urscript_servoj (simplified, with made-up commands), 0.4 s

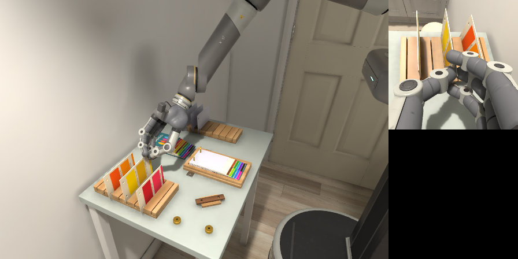R joints -3 68 16 81 71 29 -62, 741 329 113, 30 66 -69, 95 -26 17, 0, tips 0 -7 174, 30 -2 173, 0 12 178, -30 0 173. Torso joints 892. Base. Camera 369 869 599, 32 -79 -53, -93 -37 -1
servoj([-0.0525, 1.1874, 0.2762, 1.4152, 1.2372, 0.4985, -1.0785])
rq_move(255)
set_thumb([0.000, -0.007, 0.174])
set_index([0.030, -0.002, 0.173])
set_middle([0.000, 0.012, 0.178])
set_ring([-0.030, 0.000, 0.173])
set_torso([0.892])
set_base([0.000, 0.000, 0.0000])

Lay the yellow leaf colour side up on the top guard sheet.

servoj([-0.0051, 1.1024, 0.2946, 1.5002, 1.2496, 0.5364, -1.0501])
set_thumb([0.000, 0.008, 0.166])
set_middle([0.000, -0.006, 0.171])
set_base([0.000, 0.000, -0.0003])
